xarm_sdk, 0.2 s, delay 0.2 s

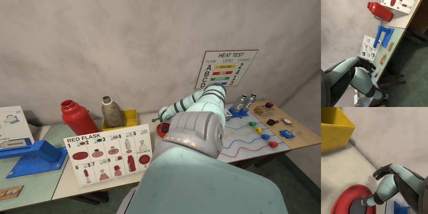R 223 -580 104, 1 0 -100, 51 -86 0, 62, tips 13 2 104, 18 77 105, 3 77 105. L 547 502 404, 35 26 -90, -60 80 0, 64, tips 13 -1 104, 18 -78 105, 3 -78 105. Base. Head -68 42. Camera 37 -76 750, 26 -68 -68, -92 -38 3
right.set_servo_cartesian([223.4, -580.1, 103.5, 179.8, -0.3, 30.8])
right.set_gripper_position(651)
right.move_thumb(13.1, 2.2, 104.4)
right.move_index(18.2, 76.5, 105.0)
right.move_middle(3.1, 76.6, 105.2)
left.set_servo_cartesian([547.2, 502.2, 403.8, -179.9, 26.1, -143.3])
left.set_gripper_position(674)
left.move_thumb(12.9, -1.0, 104.3)
left.move_index(17.9, -77.6, 105.4)
left.move_middle(3.0, -77.6, 105.3)
base.move(0.0, 0.0, 0.0)
head.move(-67.7, 42.5)

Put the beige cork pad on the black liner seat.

right.set_servo_cartesian([223.9, -581.2, 102.5, 179.9, -0.2, 30.8])
right.set_gripper_position(653)
right.move_thumb(13.1, 2.0, 104.3)
right.move_index(18.2, 76.7, 105.0)
right.move_middle(3.2, 76.7, 105.2)
left.set_servo_cartesian([548.0, 500.1, 403.9, -180.0, 26.0, -143.4])
left.set_gripper_position(673)
left.move_thumb(12.5, -0.7, 104.4)
left.move_index(17.9, -77.7, 105.3)
left.move_middle(3.1, -77.8, 105.3)
base.move(-30.2, -35.1, 9.8)
head.move(-67.6, 42.5)
